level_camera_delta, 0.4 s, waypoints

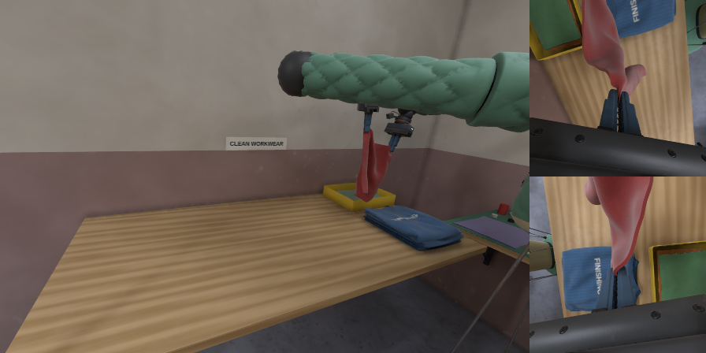R 616 152 1124, -29 94 -18, -51 1 86, 3. L 453 62 1055, 9 100 4, -9 5 -99, 4. Base. Camera 531, 2 28 96, 100 -7 0

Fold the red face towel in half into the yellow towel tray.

R538477535509505486498 L523512527500476496498 B500500500
